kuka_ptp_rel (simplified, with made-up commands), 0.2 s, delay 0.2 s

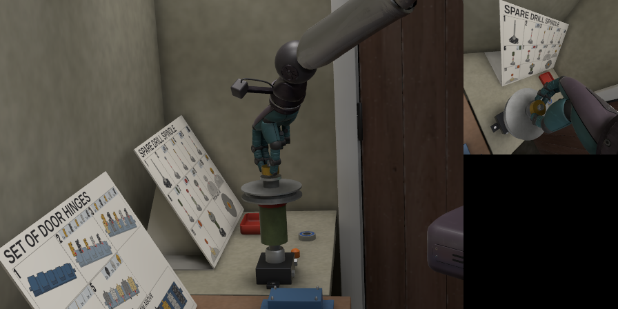R joints -82 26 -63 108 -3 32 47, 494 186 230, -2 0 -100, 96 -29 -2, 24, tips 17 27 124, 24 66 125, 6 67 125, -10 41 57, -21 40 52. Torso joints 675. Base. Camera -562 1080 559, 78 -59 -21, -61 -79 -7

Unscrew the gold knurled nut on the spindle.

PTP_REL {A1 16.64, A2 -2.57, A3 15.33, A4 0.01, A5 11.59, A6 -1.00, A7 -23.93}
GRIP(9.6)
SET_thumb({thumb_x 0.0, thumb_y 2.0, thumb_z -1.1})
SET_middle({middle_x 0.0, middle_y -1.9, middle_z 0.0})
SET_ring({ring_x -0.2, ring_y 1.0, ring_z -0.9})
